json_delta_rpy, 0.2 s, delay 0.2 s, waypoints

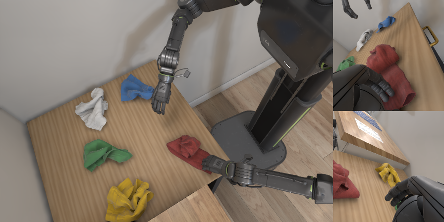R 516 -102 969, 12 13 -98, 67 72 18, 49, tips 12 8 105, 18 70 106, 3 70 105, -11 71 102, -23 73 92. L 423 171 834, 6 -10 -99, -55 83 -12, 21, tips 12 -23 104, 18 -57 105, 3 -56 105, -10 -57 102, -23 -58 92. Base. Camera 627 375 1802, -11 -48 -87, -92 38 -9

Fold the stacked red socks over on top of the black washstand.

{"right": {"position": {"x": 0.9, "y": 0.0, "z": -0.3}, "grip": 0.62, "thumb": {"thumb_x": 0.1, "thumb_y": 0.6, "thumb_z": 0.0}, "index": {"index_x": 0.0, "index_y": 0.2, "index_z": 0.0}, "middle": {"middle_x": 0.0, "middle_y": 0.2, "middle_z": 0.0}, "ring": {"ring_x": 0.1, "ring_y": -0.2, "ring_z": 0.0}, "little": {"little_x": 0.1, "little_y": 0.0, "little_z": 0.0}}, "left": {"position": {"x": -0.2, "y": -1.0, "z": -4.1}, "rotation": {"roll": -0.1, "pitch": 0.0, "yaw": 0.0}, "grip": 0.00, "thumb": {"thumb_x": 1.9, "thumb_y": -19.9, "thumb_z": -6.4}, "index": {"index_x": 0.0, "index_y": 10.3, "index_z": -2.6}, "middle": {"middle_x": 1.0, "middle_y": 4.8, "middle_z": -1.5}, "ring": {"ring_x": 0.0, "ring_y": 6.3, "ring_z": 0.0}, "little": {"little_x": 0.0, "little_y": 5.0, "little_z": 0.0}}, "base": {"forward": -0.4, "left": -0.2, "turn_left": 0.0}}
